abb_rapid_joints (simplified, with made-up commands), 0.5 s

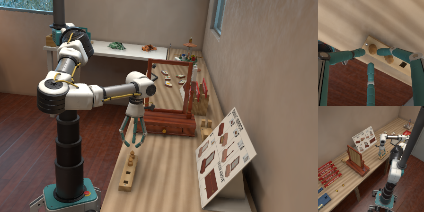R joints 113 122 -119 129 -105 91 -51, 203 -451 99, 0 0 -100, -49 -87 0, 28, tips 0 -20 200, 18 10 199, -18 10 199. Torso joints 453. Base. Camera -259 -1526 784, 43 81 -39, 90 -43 9
MoveAbsJ [112.9,122.0,-119.0,129.4,-105.4,90.5,-50.5], v10, fine, tool0;
g_MoveTo 28.3;
Set_thumb [0.0,-20.4,199.6];
Set_index [17.8,10.3,199.4];
Set_middle [-18.0,10.2,199.3];
Set_torso [453.5];
Set_base [0.0,0.0,0.0];

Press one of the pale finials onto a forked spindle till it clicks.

MoveAbsJ [112.9,122.4,-126.7,126.8,-110.5,83.9,-51.4], v100, fine, tool0;
g_MoveTo 28.7;
Set_thumb [0.0,-20.6,199.7];
Set_index [17.7,10.9,199.6];
Set_middle [-18.0,10.4,199.9];
Set_base [0.0,-0.2,0.0];
